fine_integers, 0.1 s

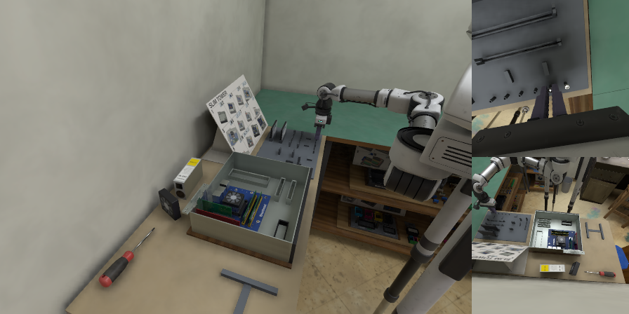R 660 -379 25, 0 -1 -100, 38 -93 1, 8. Base. Camera 228 666 623, 56 -61 -56, -73 -68 0
66032,-37887,2526,30765,6043,33,784,0,0,0

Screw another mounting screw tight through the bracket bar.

66032,-37887,4525,30766,6043,30,0,-1,6,-1
